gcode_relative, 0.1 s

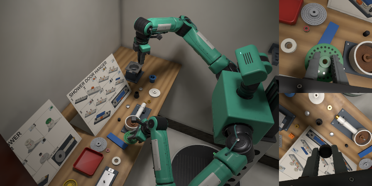R 592 -144 343, 1 0 -100, -56 83 0, 25. L 571 198 116, 59 -10 -80, -16 -99 1, 23. Camera 471 818 1100, 8 -68 -72, -98 -17 5

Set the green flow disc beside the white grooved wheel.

T1 G91 G1 X0.0 Y0.0 Z0.0 A0.0 B0.0 C0.0 S0.0
T2 G91 G1 X-1.5 Y15.3 Z-14.4 A0.0 B0.0 C1.9 S0.5
